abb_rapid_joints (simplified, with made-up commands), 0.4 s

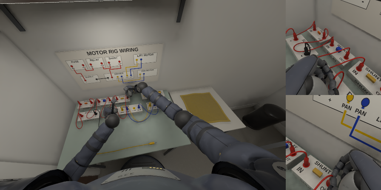R joints 44 0 -51 58 41 -46 22, 614 108 60, -11 37 -92, 92 39 5, 0, tips 18 38 106, 19 51 107, 7 45 62, -10 43 56, -22 42 51. L joints 0 19 -31 114 -27 -80 126, 492 189 61, 62 -27 -74, -28 -95 12, 0, tips 18 -43 105, 19 -55 107, 6 -45 63, -11 -43 56, -22 -42 51. Torso joints 752. Base. Camera 119 -5 678, 63 -2 -78, -4 -100 0
T_ROB_R: MoveAbsJ [44.1,0.3,-50.5,58.4,40.6,-45.8,22.0], v10, fine, tool0;
T_ROB_R: g_MoveTo 0.0;
T_ROB_R: Set_thumb [18.0,38.4,105.5];
T_ROB_R: Set_index [19.4,50.8,106.7];
T_ROB_R: Set_middle [6.7,45.3,62.3];
T_ROB_R: Set_ring [-10.2,43.1,55.8];
T_ROB_R: Set_little [-22.3,41.5,50.9];
T_ROB_L: MoveAbsJ [-0.3,19.4,-31.2,113.5,-26.6,-80.2,125.6], v10, fine, tool0;
T_ROB_L: g_MoveTo 0.0;
T_ROB_L: Set_thumb [18.0,-42.9,105.4];
T_ROB_L: Set_index [19.0,-55.4,106.9];
T_ROB_L: Set_middle [6.1,-45.2,62.7];
T_ROB_L: Set_ring [-10.6,-42.5,55.9];
T_ROB_L: Set_little [-22.0,-41.8,50.9];
Set_torso [751.7];
Set_base [0.0,0.0,0.0];

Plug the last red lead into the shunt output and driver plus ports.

T_ROB_R: MoveAbsJ [44.0,0.8,-50.4,60.5,39.8,-48.0,23.4], v30, fine, tool0;
T_ROB_R: Set_thumb [19.7,55.0,95.7];
T_ROB_R: Set_index [22.3,35.4,96.7];
T_ROB_R: Set_ring [-10.4,43.6,56.2];
T_ROB_R: Set_little [-21.1,41.6,51.2];
T_ROB_L: MoveAbsJ [-0.3,19.2,-30.7,114.9,-25.5,-82.0,124.2], v20, fine, tool0;
T_ROB_L: Set_thumb [20.6,-59.7,95.7];
T_ROB_L: Set_index [21.8,-41.0,98.1];
T_ROB_L: Set_middle [6.1,-45.3,62.7];
T_ROB_L: Set_ring [-10.8,-42.8,55.6];
T_ROB_L: Set_little [-21.5,-41.5,51.6];
Set_torso [750.5];
Set_base [0.1,0.0,0.0];
